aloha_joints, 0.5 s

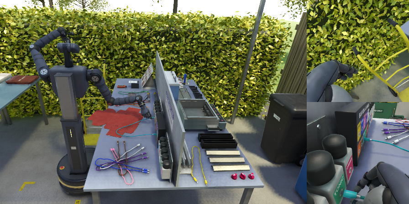R joints 14 17 103 96 -47 -68 88, -61 -746 68, -3 -59 -81, -100 6 -1, 4, tips 14 35 124, 16 63 125, 6 45 62, -10 43 56, -22 42 51. L joints 129 33 -83 85 91 -99 52, 529 143 589, 0 0 -100, -100 0 0, 96, tips 15 12 123, 21 -106 124, 4 -106 125, -13 -107 122, -28 -104 102. Torso joints 761. Base. Camera -1732 -629 1081, 89 -7 -45, -6 -100 4
[2.256, 0.577, -1.445, 1.487, 1.592, -1.720, 0.914, 1.00, 0.015, 0.012, 0.123, 0.021, -0.106, 0.124, 0.004, -0.106, 0.125, -0.013, -0.107, 0.122, -0.028, -0.104, 0.102, 0.238, 0.291, 1.792, 1.673, -0.823, -1.186, 1.544, 0.04, 0.014, 0.035, 0.124, 0.016, 0.063, 0.125, 0.006, 0.045, 0.062, -0.010, 0.043, 0.056, -0.022, 0.042, 0.051, 0.761, 0.000, 0.000, 0.000]

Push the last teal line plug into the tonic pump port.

[2.256, 0.577, -1.445, 1.487, 1.592, -1.720, 0.914, 1.00, 0.015, 0.012, 0.123, 0.021, -0.106, 0.124, 0.004, -0.106, 0.125, -0.013, -0.107, 0.122, -0.028, -0.104, 0.102, 0.238, 0.290, 1.792, 1.673, -0.823, -1.186, 1.544, 0.00, 0.016, 0.051, 0.119, 0.018, 0.046, 0.120, 0.006, 0.043, 0.068, -0.010, 0.041, 0.060, -0.021, 0.040, 0.054, 0.761, 0.000, 0.000, 0.000]
